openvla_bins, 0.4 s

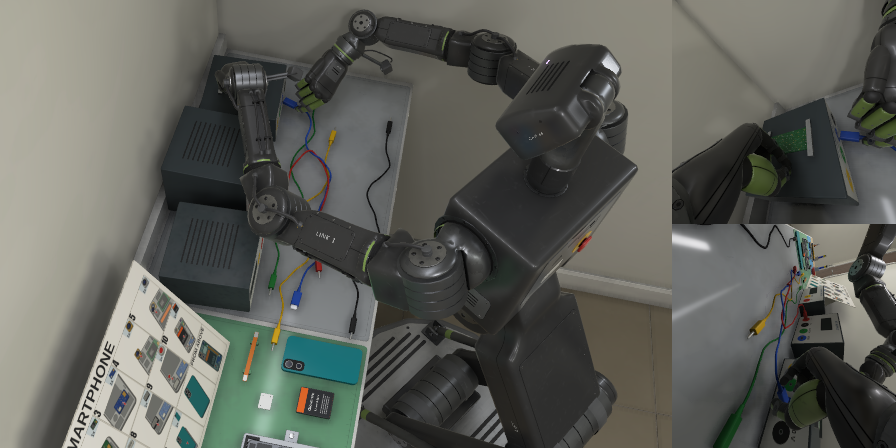R -78 -283 1726, -69 30 66, -20 80 -57, 10, tips 16 30 124, 15 67 125, 7 43 70, -10 41 63, -22 40 57. L -202 -273 1644, -9 47 88, 29 86 -42, 0, tips 13 -45 121, 17 -53 124, 7 -45 63, -10 -43 56, -22 -42 51. Base. Camera 1345, 8 -54 -84

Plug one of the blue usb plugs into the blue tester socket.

128 130 127 128 128 128 35 128 127 128 128 129 128 128 128 129 128 128 129 128 127 129 128 128 128 128 128 128 0 128 127 128 128 128 128 128 128 128 128 128 128 128 128 128 128 128 128
